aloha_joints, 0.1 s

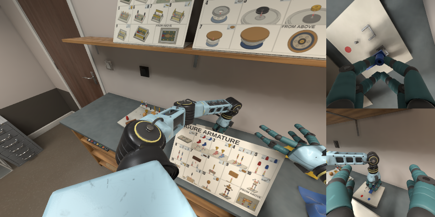R joints 67 9 -70 74 -62 20 -145, 566 206 337, 26 96 -8, 97 -26 0, 112, tips 19 -66 131, 19 66 131, -19 66 131, -19 -66 131. L joints 64 42 -62 47 -111 84 18, 576 424 82, -1 0 -100, 96 28 -1, 11, tips 19 12 130, 19 -16 131, -19 -5 130, -19 5 130. Torso joints 802. Base. Head 72 38. Camera 81 84 654, 23 75 -62, 95 -30 0
[1.113, 0.739, -1.077, 0.828, -1.935, 1.475, 0.313, 0.10, 0.019, 0.012, 0.130, 0.019, -0.016, 0.131, -0.019, -0.005, 0.130, -0.019, 0.005, 0.130, 1.162, 0.160, -1.226, 1.283, -1.077, 0.352, -2.526, 1.00, 0.019, -0.066, 0.131, 0.019, 0.066, 0.131, -0.019, 0.066, 0.131, -0.019, -0.066, 0.131, 0.802, 0.000, 0.000, 0.000, 1.264, 0.668]

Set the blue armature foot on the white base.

[1.108, 0.741, -1.077, 0.830, -1.935, 1.470, 0.313, 0.00, 0.019, 0.000, 0.126, 0.019, 0.004, 0.122, -0.019, 0.013, 0.120, -0.019, -0.012, 0.120, 1.162, 0.161, -1.227, 1.284, -1.077, 0.352, -2.525, 1.00, 0.019, -0.066, 0.131, 0.019, 0.066, 0.131, -0.019, 0.066, 0.131, -0.019, -0.066, 0.131, 0.802, 0.000, 0.000, 0.000, 1.264, 0.669]
